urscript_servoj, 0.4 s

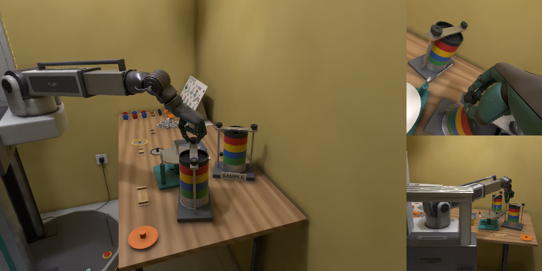R joints 52 94 152 14 -61 -26, 542 -536 1018, -1 0 -100, 87 -49 -1, 20, tips 16 31 121, 24 67 123, 6 65 122, -8 29 70, -16 30 60. Torso joints 672. Base. Camera 204 -1240 1376, 43 80 -40, 88 -48 0
servoj([0.8993, 1.6467, 0.152, 0.2518, -1.0615, -0.4490])
rq_move(200)
set_thumb([0.016, 0.031, 0.121])
set_index([0.024, 0.067, 0.123])
set_middle([0.006, 0.065, 0.122])
set_ring([-0.008, 0.029, 0.070])
set_little([-0.016, 0.030, 0.060])
set_torso([0.672])
set_base([0.000, 0.000, 0.0000])

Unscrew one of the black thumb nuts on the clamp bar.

servoj([0.9749, 1.6384, 0.221, 0.6044, -1.4219, -1.2401])
rq_move(203)
set_thumb([0.016, 0.031, 0.122])
set_middle([0.006, 0.066, 0.122])
set_ring([-0.008, 0.030, 0.070])
set_base([0.000, 0.000, 0.0001])
